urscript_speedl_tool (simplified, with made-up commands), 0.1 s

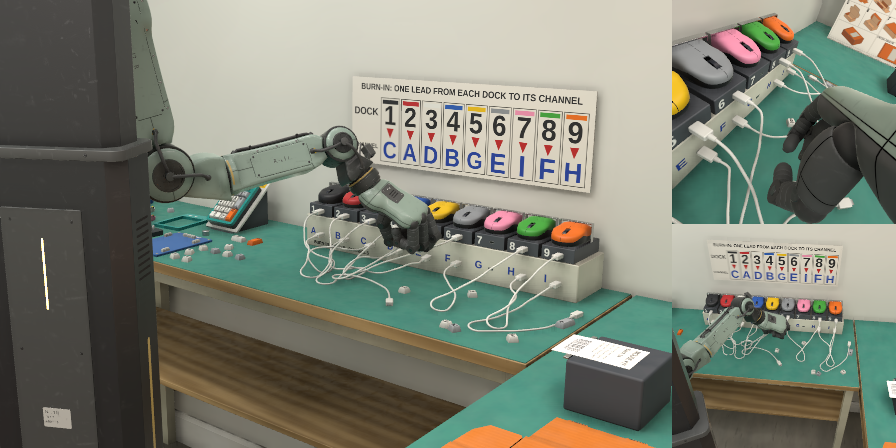R 149 477 1688, 15 94 29, 86 2 -51, 6, tips 22 38 129, 24 75 131, 8 52 87, -13 48 77. Base. Camera 552, 0 24 97, 100 0 0

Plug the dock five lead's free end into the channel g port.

speedl(in_tool([-0.227, 0.016, -0.011, 0.20, -0.12, -0.63]), a=5)
rq_move(241)
set_thumb([0.000, 0.000, 0.000])
set_index([0.000, 0.000, 0.000])
set_middle([0.000, 0.000, 0.000])
set_ring([0.000, 0.000, 0.000])
set_base([0.000, 0.000, 0.00])
